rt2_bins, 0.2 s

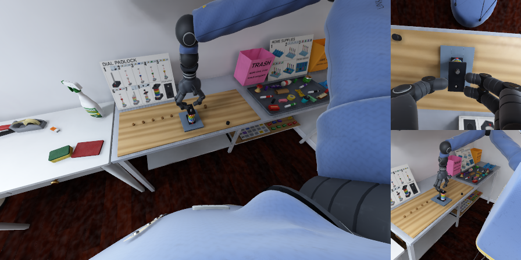R 682 -110 134, 1 1 -100, -9 100 0, 31, tips 0 -27 159, 15 27 160, -15 27 160. Base. Camera 130 -20 637, 59 -13 -79, -21 -98 0

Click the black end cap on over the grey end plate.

0 120 106 135 128 128 128 211 128 130 128 128 127 128 128 126 128 128 128 128
